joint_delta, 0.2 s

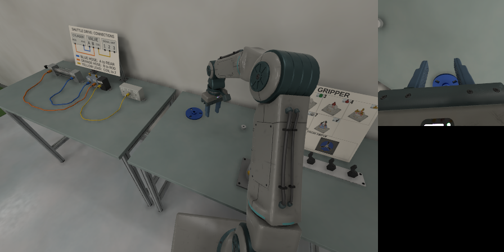R joints 0 35 17 87 -12 60 -16, 611 109 134, -1 -1 -100, -59 81 0, 48. Torso joints 513. Base. Camera 3 159 674, 68 7 -73, 11 -99 0

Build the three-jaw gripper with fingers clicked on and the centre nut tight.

R446594490344489557533504 B500500500
